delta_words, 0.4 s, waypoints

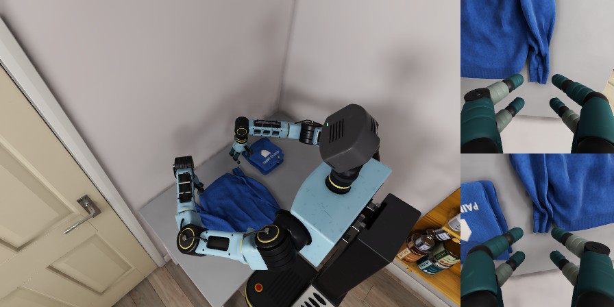R 40 1008 828, 0 100 0, -85 0 -53, 35, tips 19 -26 131, 19 26 131, -19 26 131, -19 -26 131. L -193 1000 607, 0 100 0, -66 0 -75, 35, tips 19 26 131, 19 -25 131, -19 -26 131, -19 26 131. Base. Camera 1146, -1 76 65, 100 2 0

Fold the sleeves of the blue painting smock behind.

R down 41 tipaway 0 close 1t500500500i500500500m500500500r500500500 L down 41 open 1t500502500i500498500m500498500r500502500 B500500500
